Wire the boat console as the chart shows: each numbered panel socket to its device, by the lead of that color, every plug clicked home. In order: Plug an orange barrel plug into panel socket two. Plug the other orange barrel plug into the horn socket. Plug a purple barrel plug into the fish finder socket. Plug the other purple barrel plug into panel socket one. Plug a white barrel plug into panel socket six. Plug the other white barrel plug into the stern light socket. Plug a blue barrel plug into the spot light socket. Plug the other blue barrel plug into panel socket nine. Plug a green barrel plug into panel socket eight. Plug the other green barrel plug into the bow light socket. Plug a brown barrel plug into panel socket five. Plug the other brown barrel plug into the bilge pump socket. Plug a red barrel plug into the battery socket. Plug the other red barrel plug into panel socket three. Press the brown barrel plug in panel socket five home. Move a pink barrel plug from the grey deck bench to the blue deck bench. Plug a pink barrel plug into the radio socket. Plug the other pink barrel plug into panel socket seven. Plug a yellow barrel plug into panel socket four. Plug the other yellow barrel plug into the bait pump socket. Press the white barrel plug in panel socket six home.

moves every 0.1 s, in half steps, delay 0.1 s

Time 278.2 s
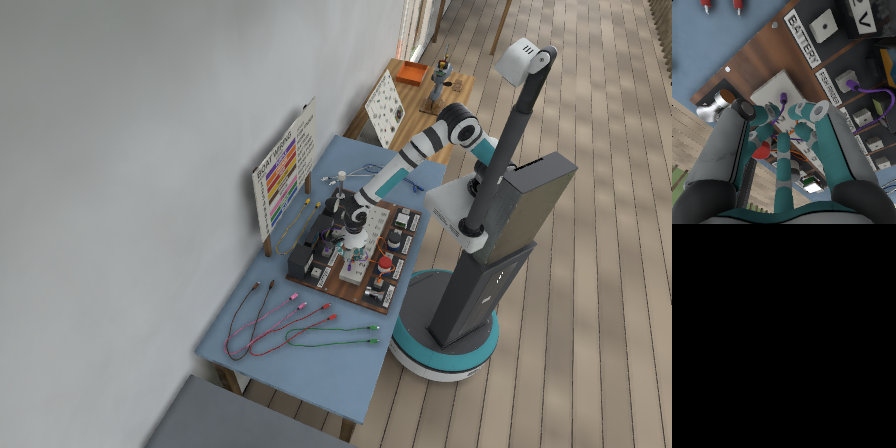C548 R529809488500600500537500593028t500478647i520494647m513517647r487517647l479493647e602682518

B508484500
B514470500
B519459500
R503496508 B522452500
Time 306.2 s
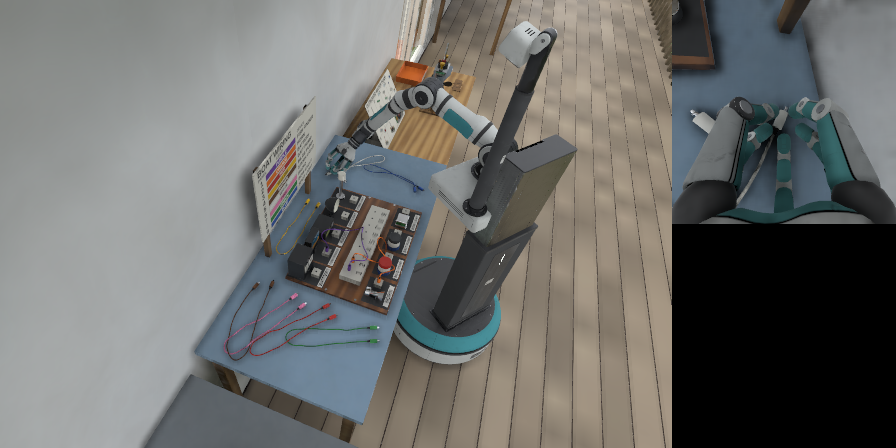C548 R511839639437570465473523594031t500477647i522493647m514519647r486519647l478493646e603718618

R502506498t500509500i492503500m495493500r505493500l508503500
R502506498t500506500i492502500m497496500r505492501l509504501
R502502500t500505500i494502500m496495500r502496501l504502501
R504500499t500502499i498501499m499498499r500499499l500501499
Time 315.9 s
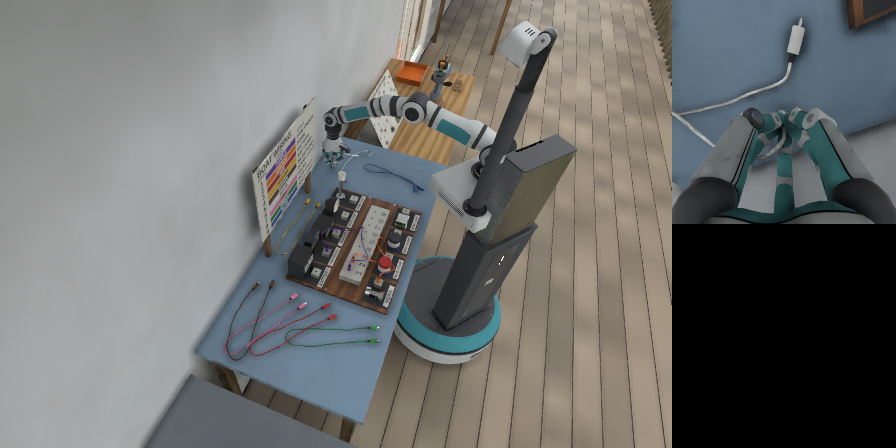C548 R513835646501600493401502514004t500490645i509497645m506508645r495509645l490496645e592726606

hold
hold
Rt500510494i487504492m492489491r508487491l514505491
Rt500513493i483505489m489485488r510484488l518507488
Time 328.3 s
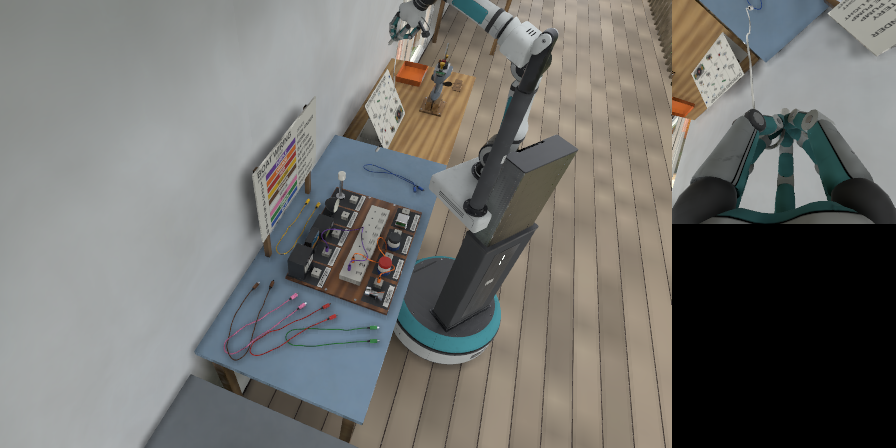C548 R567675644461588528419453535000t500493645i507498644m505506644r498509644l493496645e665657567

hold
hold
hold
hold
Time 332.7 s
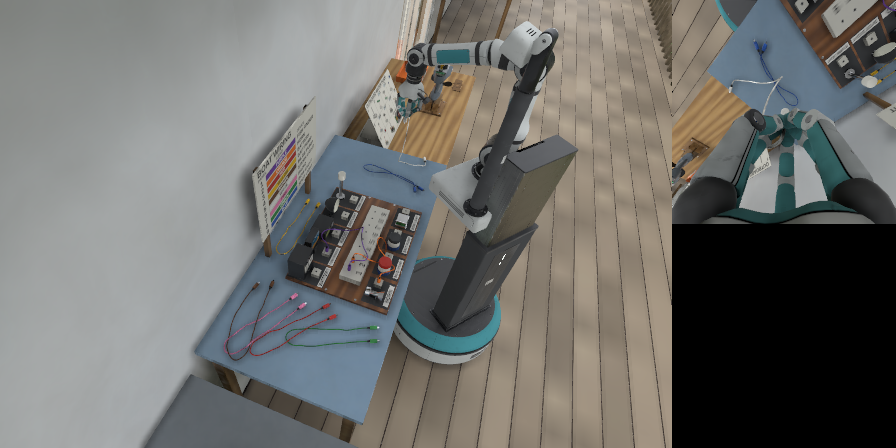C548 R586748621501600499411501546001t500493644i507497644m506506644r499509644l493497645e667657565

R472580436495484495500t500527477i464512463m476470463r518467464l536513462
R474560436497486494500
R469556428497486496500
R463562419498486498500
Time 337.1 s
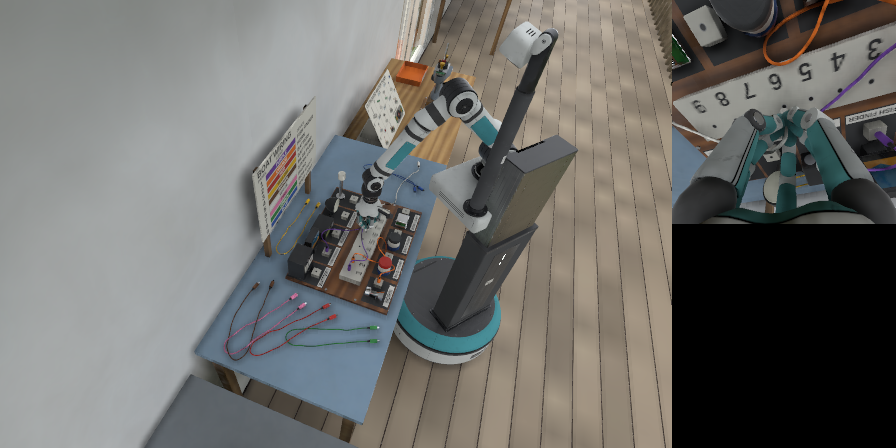C548 R547823538500600500400500506003t500492645i509494645m511503645r502509643l494499644e609680552

R509516492t500528476i462515461m472473462r514467466l534510464
R508522497i462514461l534509465
R506526501t500526478
R505530503l533508467
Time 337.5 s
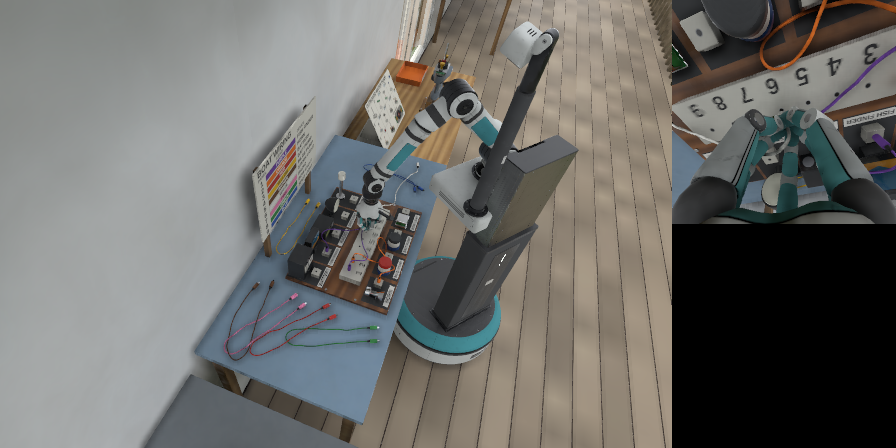C548 R548824536499600500400499507004t500494644i508494645m513502644r506510642l496501642e609681551

R505532505r511467467
hold
R503524508r509467469l531506471
R503514508l531505471
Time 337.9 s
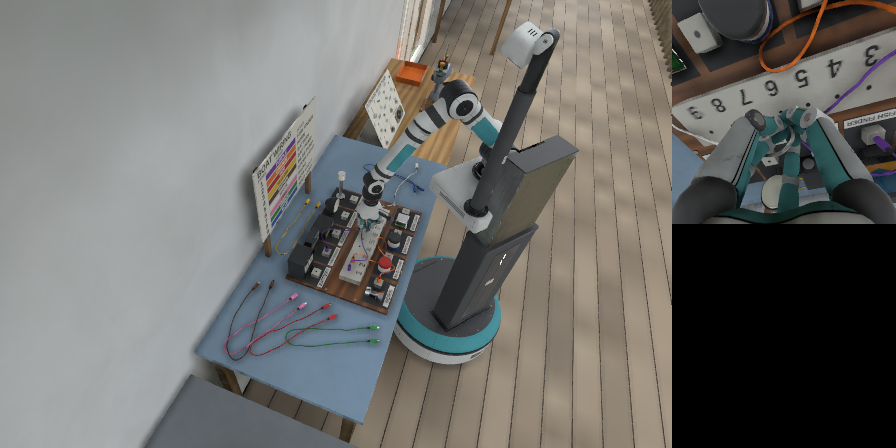C548 R548825536500600500400500507006t500494643i508493645m515500644r509510640l497503639e609681550

R503506508
R503504506
Rl531504470
hold
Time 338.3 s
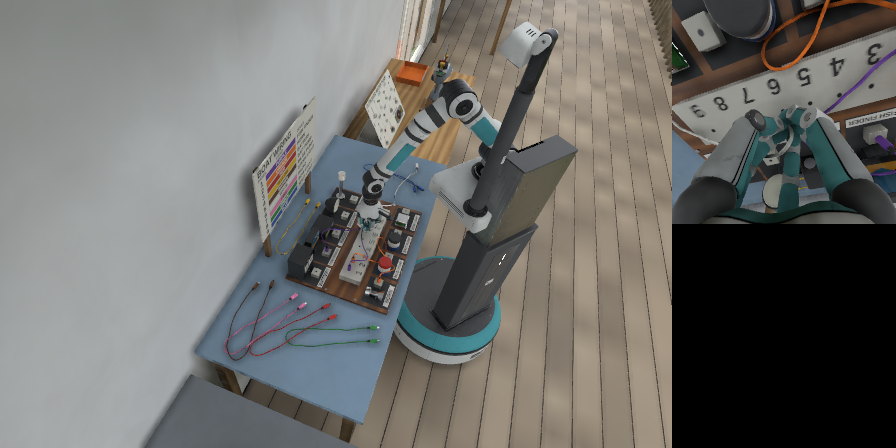C548 R548824537500600500400500507006t500495643i508492645m515500644r509509640l497504640e609681551

hold
R502500502
R502496502
R502494500
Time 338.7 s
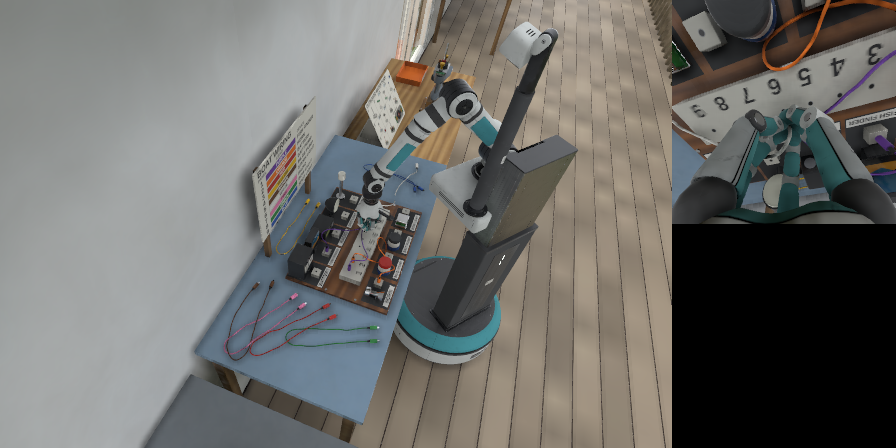C548 R548824537500600500400500507006t500495643i508492645m515500644r509509640l497505640e609681551

Rt500521484i467516469m470480471r504472478l526501478
Rt500517487i471515475m472484477r502476483l522500483
hold
hold
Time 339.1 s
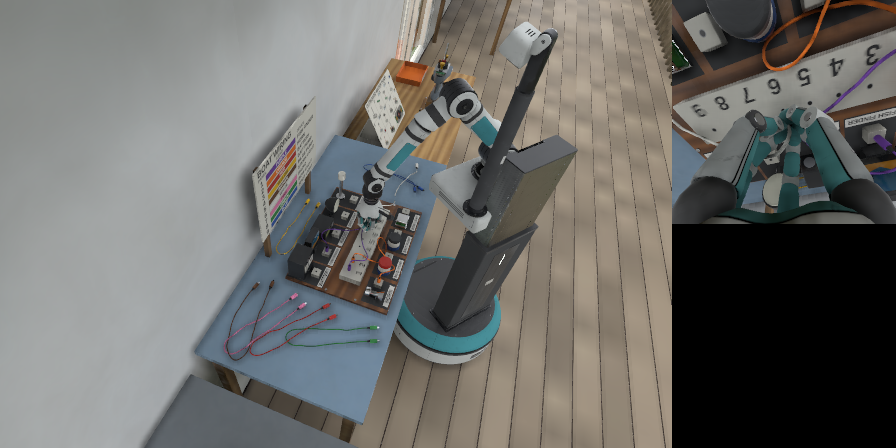C548 R548824537500600500400500506006t500495643i509492645m516500644r509509640l498504640e610680551

R500490502m472483477
R500482502
R499480508
R498482513
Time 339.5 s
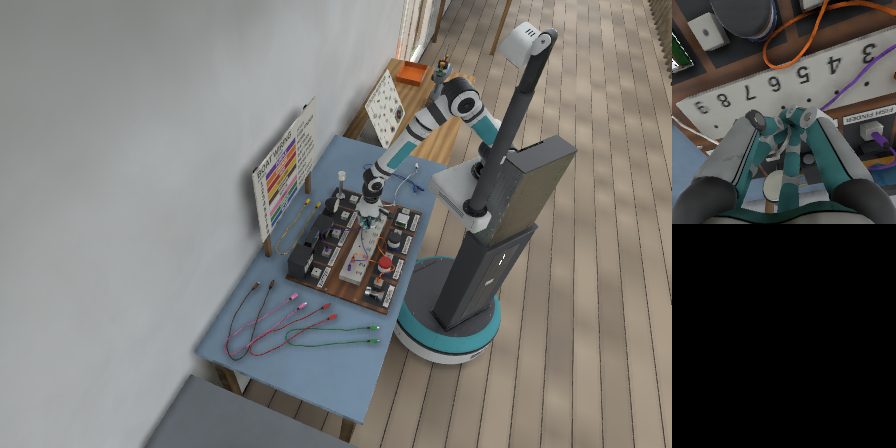C548 R548821537500600500400500506006t500495643i509492646m516500644r509509640l498504640e611679551

R499488508
hold
hold
hold
R500488502
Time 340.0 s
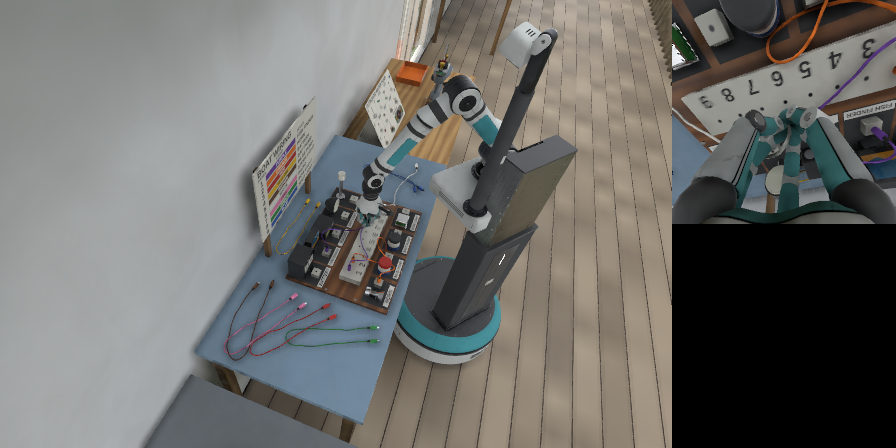C548 R548819538500600500400500506006t500495643i509492646m516500644r509509640l498504640e612678552

R502474502
R502454502
R502440500500500502500
R502428502499500506500
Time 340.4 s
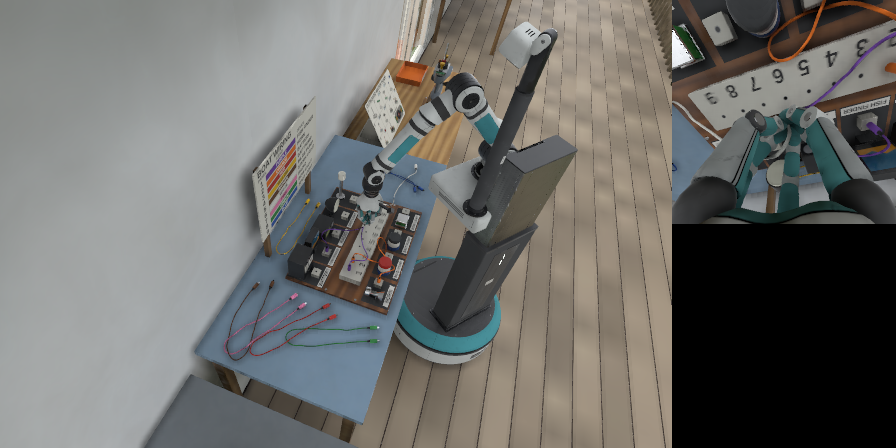C548 R548814539500600500400500506006t500495643i509492646m516500644r509509640l498504640e615676553

R501418508498500511500
R497404519499498514500
R494398534499498514500
R486404555499502514500
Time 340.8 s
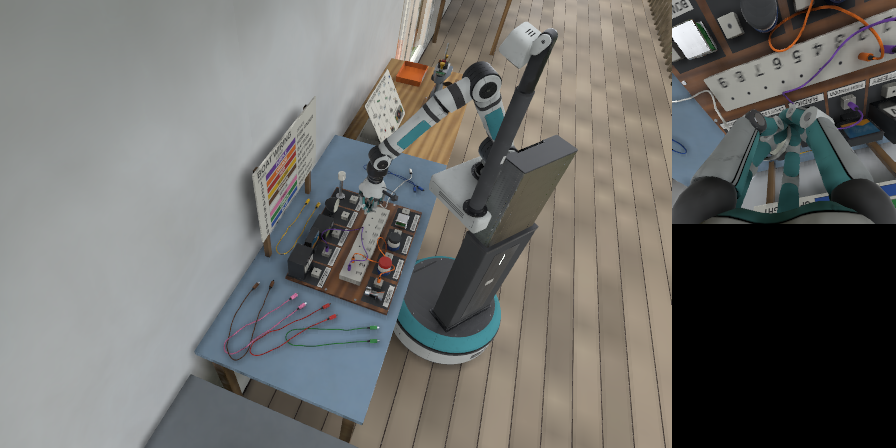C548 R547793541491600499401491506006t500495643i509492646m516500644r509509640l498504640e632665558

R480420577500506512500t500520484i467516470m470480472r504473479l525502478
R473440594501508508500t500523481i464517465m468478467r506470474l528503473
R468458603503510504500t500525478i462518460m467476462r508468470l530503469
R467474610504510501500
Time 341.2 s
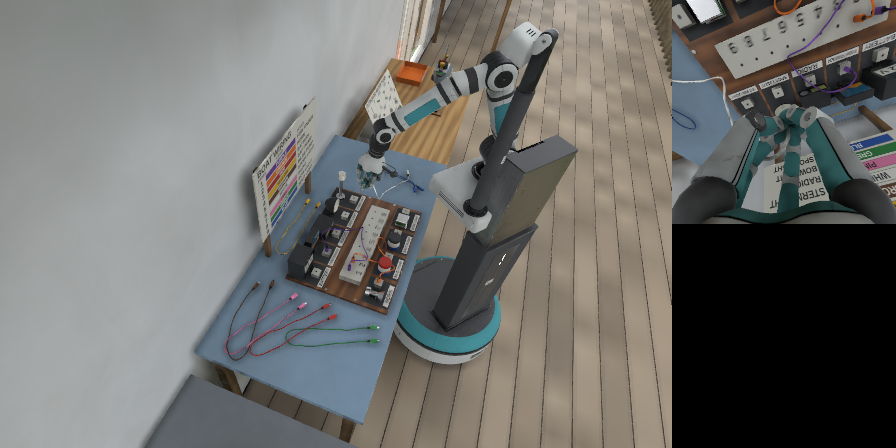C548 R542778556483599499402483509006t500495643i509492645m516500644r509509640l498504640e639662563

R468484614504510499500
R466492614504508499500t500524479
R466496614504506499500
R468500614504506497500
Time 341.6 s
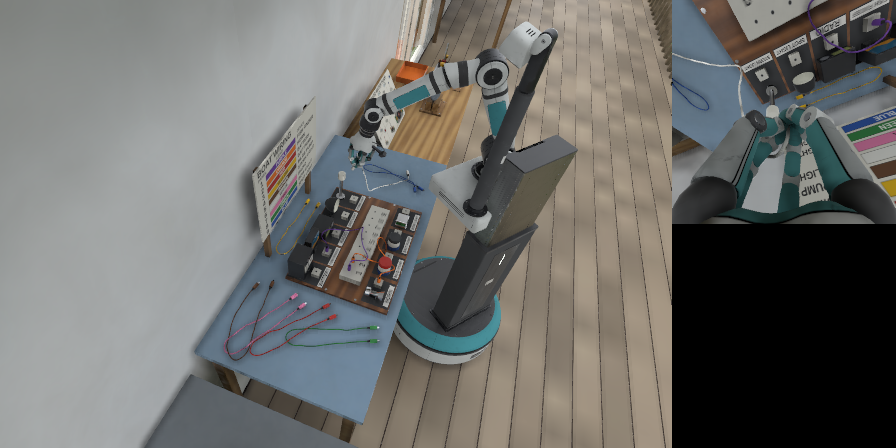C548 R534774581483599501403483516007t500496643i509492645m516499644r511509639l499505640e634664569

R468502614504506499500l529500471
R468506614504504499500i463518461
R468510612504502499500t500493504i503505502m490510504r483500508l490491508
R467518610504502497500i499507502m488508504r485497508
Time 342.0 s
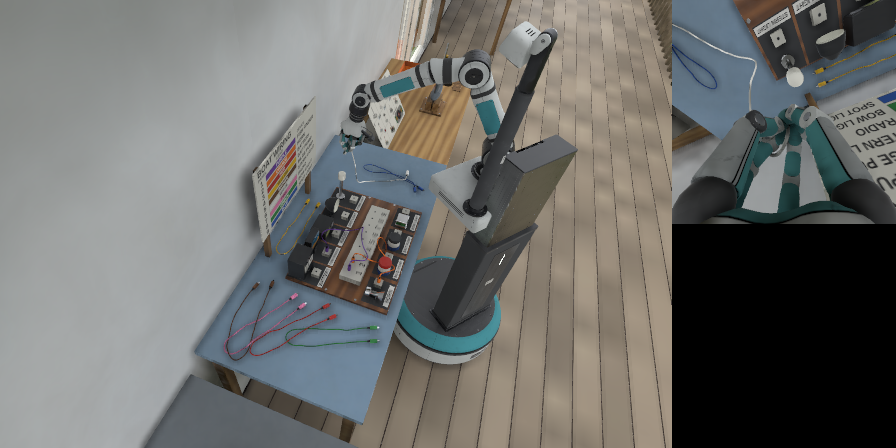C548 R526775606485599504403485519007t500496643i508491645m517498643r511508639l499506639e624670578

R469528607504502497500m487506503r484500507
R470546601504500497500t500508496i484511489m485491490r501487493l510500494
R472562593501498496500t500523485i468513472m479475473r516474475l530508476
R478580577499496494500t500531475i459514456m474467456r523466458l540513459
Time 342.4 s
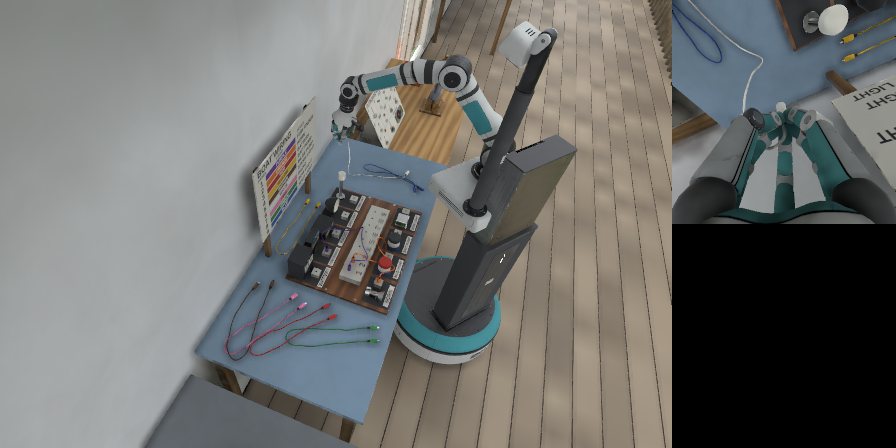C548 R518782630488599505403487520002t500491646i511496648m506507648r496507646l492498646e613681589

R483592562499496492500t500530474
R489600543499494492500t500527478i464513464m477469463r521468464l536510465
R494600525497494492500t500522483i470510473m478473470r517472472l530508473
R497590515497494492500t500499500i498501499m495496497r500496499l501499500
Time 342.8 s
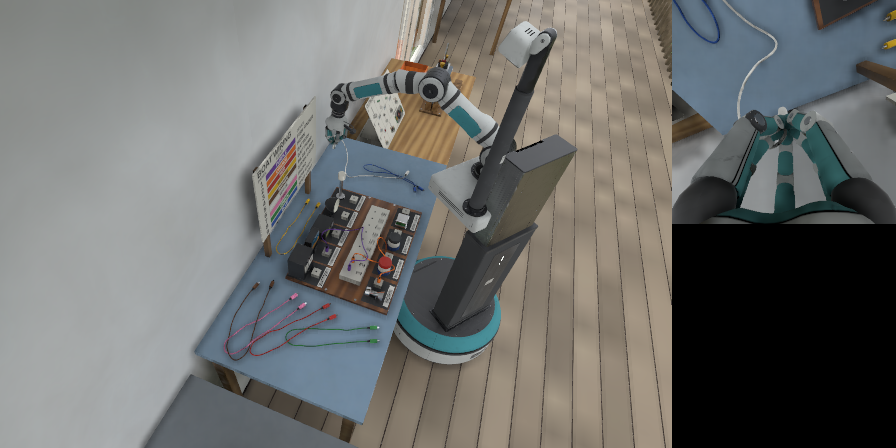C548 R514805645495600503401495516000t500493645i507498645m507506646r498507645l495500644e599704601

R499576508497496494500t500502499i495502497m493494495r501494497l504500498
R502562502
R502546500500500498500r502493496
R502524500
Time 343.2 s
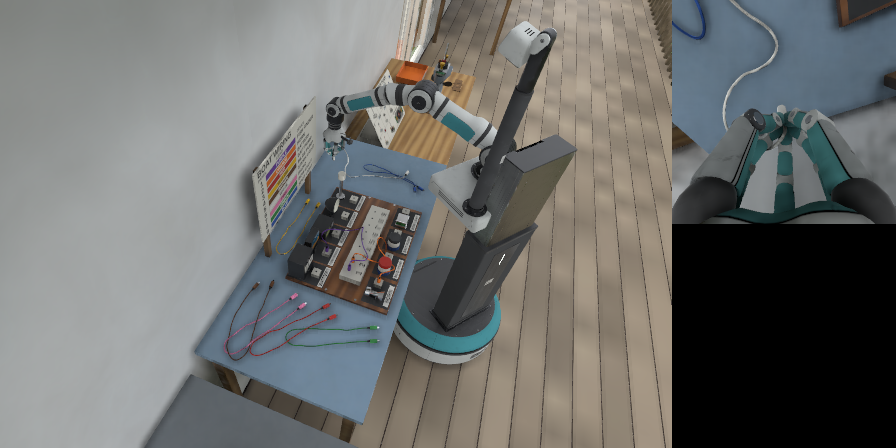C548 R513820647499600500401499514002t500491646i509497646m507506647r497508646l492499646e595713604

hold
hold
hold
hold
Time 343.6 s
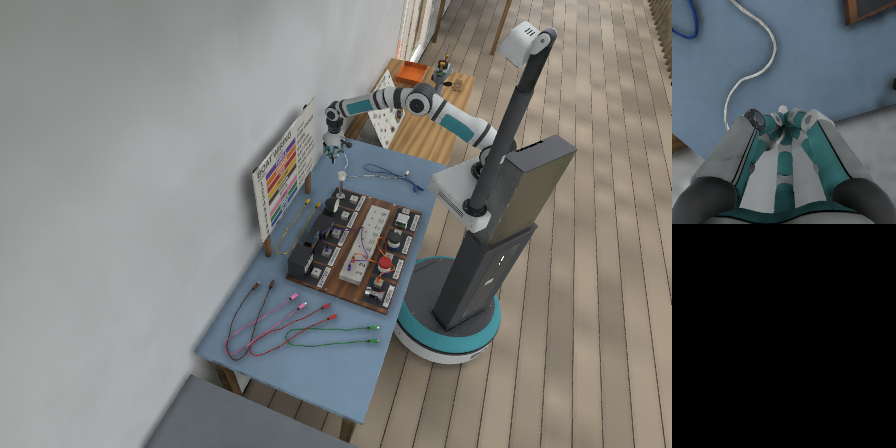C548 R513824647500600500401500514002t500491646i509497646m506506647r497508646l492498646e594716604

hold
R502496498
hold
hold
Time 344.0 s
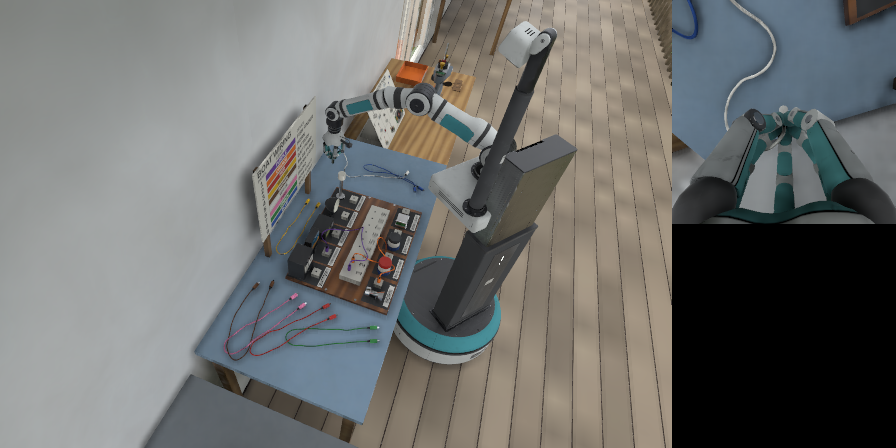C548 R513824647500600500401500514002t500491646i509497646m506506646r496507646l492498646e594716604

R504498499
hold
R504500499498500500500
R502514502487500498500
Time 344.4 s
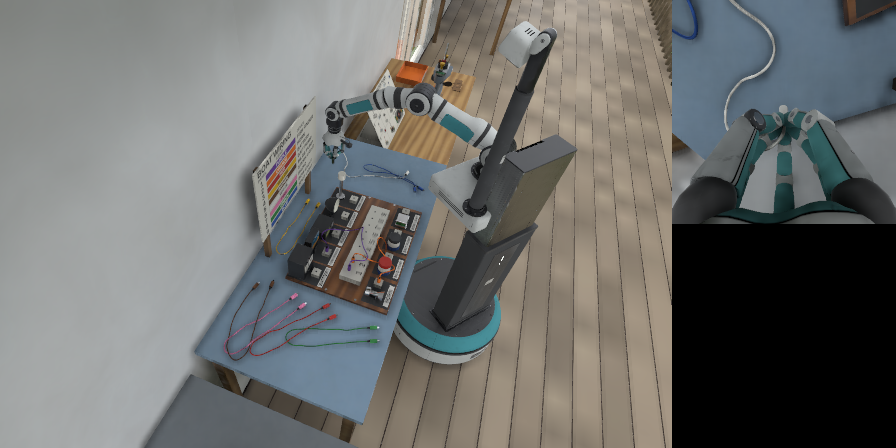C548 R513824647500600500401500514002t500491646i509497646m506507646r495507646l492497646e594716604

R501528506475500496500
R501536508469500496500
R501534508471500495500i493503496
R500528510481500497500t500504498i494502497m496495497r504495497l506502497
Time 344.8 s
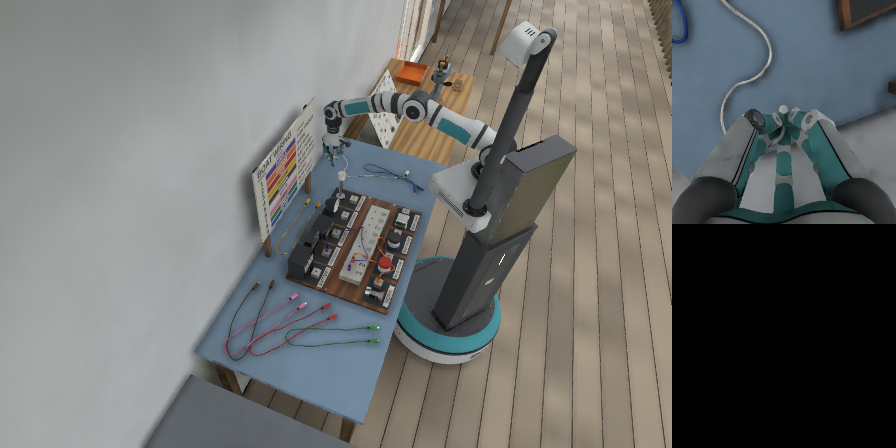C548 R513829648503599485401505513003t500490646i509497646m506507647r495507647l491497646e593729609

R501524516t500502499i498501499m498498498r502498498l502501498
R503518518t500496500i503499500m502503500r498503500l496499500
R506510509t500494500i506498501m503506500r496505500l494498500
Rt500494500i506498501m503506500r496505500l494498500
